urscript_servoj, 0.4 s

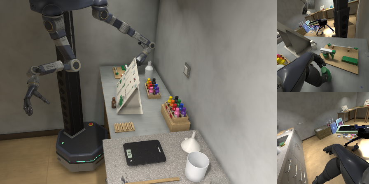R joints -14 18 98 101 29 -60 6, 358 -559 241, 76 7 -64, 9 -100 0, 96, tips 15 -12 123, 21 106 124, 4 106 125, -13 107 122, -28 104 102. L joints 79 57 -98 28 96 -96 -128, 227 514 81, -34 -3 -94, -9 100 0, 26, tips 15 -28 124, 24 -70 125, 7 -69 125, -10 -40 66, -21 -39 59. Torso joints 825. Base. Camera 1420 -1107 1067, -48 69 -54, 79 61 6
servoj([-0.2417, 0.3184, 1.7039, 1.7617, 0.5036, -1.0422, 0.0986]) # right
rq_move(0) # right
set_thumb([0.015, -0.012, 0.123]) # right
set_index([0.021, 0.106, 0.124]) # right
set_middle([0.004, 0.106, 0.125]) # right
set_ring([-0.013, 0.107, 0.122]) # right
set_little([-0.028, 0.104, 0.102]) # right
servoj([1.3864, 1.0035, -1.7140, 0.4938, 1.6774, -1.6824, -2.2332]) # left
rq_move(185) # left
set_thumb([0.015, -0.028, 0.124]) # left
set_index([0.024, -0.070, 0.125]) # left
set_middle([0.007, -0.069, 0.125]) # left
set_ring([-0.010, -0.040, 0.066]) # left
set_little([-0.021, -0.039, 0.059]) # left
set_torso([0.825])
set_base([0.000, 0.000, 0.0000])

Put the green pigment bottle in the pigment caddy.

rq_move(201) # left
set_thumb([0.015, -0.029, 0.124]) # left
set_index([0.024, -0.065, 0.126]) # left
set_middle([0.007, -0.065, 0.126]) # left
set_ring([-0.010, -0.040, 0.067]) # left
set_little([-0.021, -0.039, 0.060]) # left
set_base([0.000, 0.000, 0.0002])
